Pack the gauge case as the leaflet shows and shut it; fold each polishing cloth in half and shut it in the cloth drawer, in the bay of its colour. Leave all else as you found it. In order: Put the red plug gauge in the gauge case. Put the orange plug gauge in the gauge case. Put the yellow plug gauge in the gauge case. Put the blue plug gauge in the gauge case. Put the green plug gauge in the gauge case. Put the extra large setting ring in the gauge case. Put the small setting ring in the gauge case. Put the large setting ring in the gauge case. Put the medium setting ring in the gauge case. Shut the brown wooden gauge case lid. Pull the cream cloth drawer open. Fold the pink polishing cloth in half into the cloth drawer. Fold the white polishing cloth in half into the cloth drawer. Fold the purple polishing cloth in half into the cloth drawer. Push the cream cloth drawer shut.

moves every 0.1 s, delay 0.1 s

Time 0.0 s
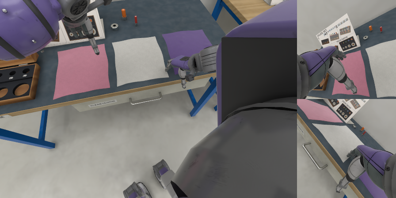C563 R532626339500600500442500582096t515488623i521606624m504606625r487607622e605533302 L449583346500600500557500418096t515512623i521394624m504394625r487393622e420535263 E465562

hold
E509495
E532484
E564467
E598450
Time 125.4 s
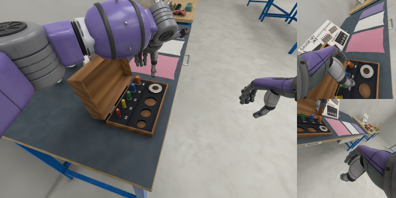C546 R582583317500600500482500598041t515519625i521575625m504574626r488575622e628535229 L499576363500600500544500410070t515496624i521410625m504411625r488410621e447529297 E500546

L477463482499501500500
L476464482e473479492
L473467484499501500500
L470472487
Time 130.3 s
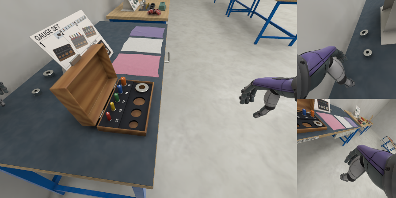C546 R582583317500600500482500598041t515519625i521575625m504574626r488575622e628535229 L348601345500600499556499417070t515496624i521410625m504411625r488410621e384540255 E500546

B499522457
B499515471
B499507486
hold
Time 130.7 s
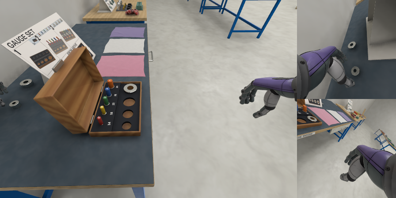C546 R582583317500600500482500598041t515519625i521575625m504574626r488575622e628535229 L348601345500600499556499417070t515496624i521410625m504411625r488410621e385540255 E500546

hold
hold
hold
hold
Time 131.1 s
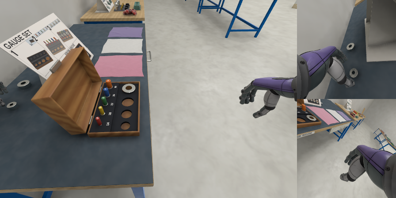C546 R582583317500600500482500598041t515519625i521575625m504574626r488575622e627535229 L348601345500600499556499417070t515496624i521410625m504411625r488410621e384540255 E500546

hold
hold
L500503500t500496500i500505500m500505500r500505501
L501506500r500506501
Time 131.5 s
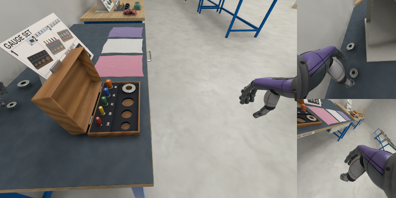C546 R582583317500600500482500598041t515519625i521575625m504574626r488575622e628535230 L348601345500600499556499417070t515496624i521410625m504411625r488410621e384540255 E500546

L502512500t500496500i500505500m500505500
L503518500501500500500t500496500i500504500m500504500r500504500
L503521500t500496500
L502520500i500502500m500501500
